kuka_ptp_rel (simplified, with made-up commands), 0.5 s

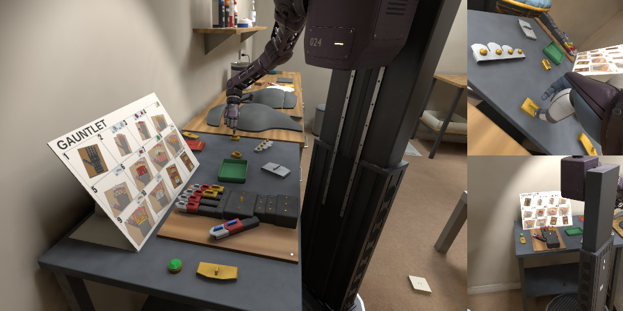R joints -50 43 33 57 113 -73 -130, 40 -496 48, 0 0 -100, 62 79 0, 11, tips 12 22 105, 13 56 105, 6 37 62, -8 34 55, -18 33 50. Torso joints 834. Base. Camera 605 393 478, -47 -75 -47, -85 53 2

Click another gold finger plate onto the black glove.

PTP_REL {A1 5.93, A2 0.12, A3 -3.58, A4 -7.26, A5 -1.40, A6 -0.40, A7 -3.39}
GRIP(0.0)
SET_thumb({thumb_x -0.1, thumb_y 9.7, thumb_z 0.1})
SET_index({index_x 1.2, index_y -11.0, index_z 0.2})
